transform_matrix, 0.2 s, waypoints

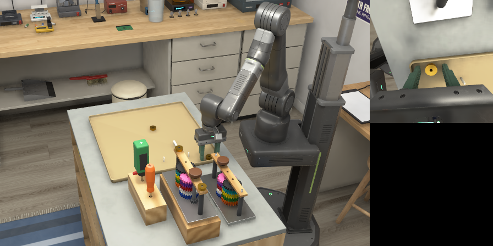R 364 245 20, 0 0 -100, 98 21 0, 48. Base. Camera 657 1629 1084, -12 -83 -55, -99 12 3
matrix: -0.208 0.978 0.000 0.364 0.978 0.208 -0.001 0.245 -0.001 0.000 -1.000 0.020; gripper: 0.048
base: 0.000 0.000 0.000

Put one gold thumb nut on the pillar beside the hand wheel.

matrix: -0.208 0.978 0.000 0.363 0.978 0.208 -0.001 0.245 -0.001 -0.001 -1.000 0.020; gripper: 0.008
